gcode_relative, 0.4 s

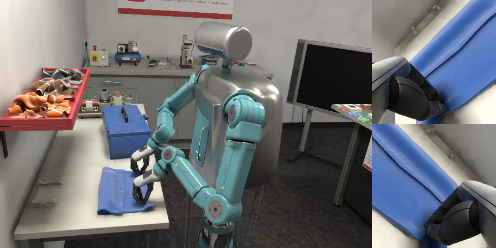R 350 -121 18, 1 0 -100, 100 -1 1, 0, tips 12 44 123, 17 49 125, 4 49 124. L 351 75 18, 2 0 -100, -100 1 -2, 0, tips 13 -39 125, 18 -51 126, 3 -50 125. Base. Camera 441 1133 768, -21 -91 -37, -98 20 6

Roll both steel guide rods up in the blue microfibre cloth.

T1 G91 G1 X4.8 Y-0.1 Z20.7 A0.1 B-0.5 C0.0 S0.0
T2 G91 G1 X4.9 Y0.0 Z19.8
